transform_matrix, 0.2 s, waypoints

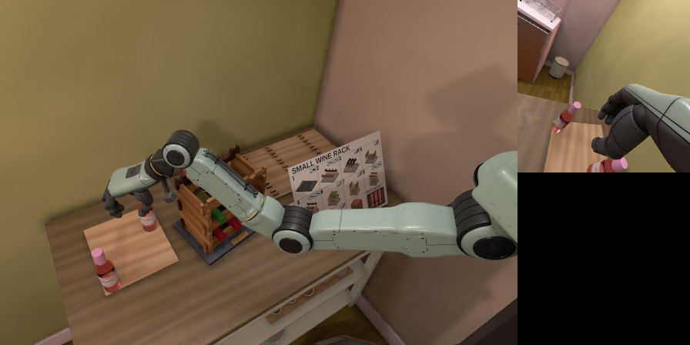R 459 707 286, 9 11 -99, 24 96 13, 38, tips 20 27 149, 31 85 150, 8 85 150, -14 48 80. Base. Camera -182 585 1012, 68 -24 -70, -28 -96 6
matrix: -0.967 0.242 0.085 0.459 0.251 0.961 0.115 0.707 -0.054 0.132 -0.990 0.286; gripper: 0.038; thumb: 0.020 0.027 0.149; index: 0.031 0.085 0.150; middle: 0.008 0.085 0.150; ring: -0.014 0.048 0.080
base: 0.000 0.000 0.000

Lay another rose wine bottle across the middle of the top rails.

matrix: -0.935 0.354 -0.004 0.446 0.350 0.928 0.129 0.741 0.050 0.119 -0.992 0.275; index: 0.031 0.084 0.150; middle: 0.008 0.085 0.149; ring: -0.013 0.048 0.080
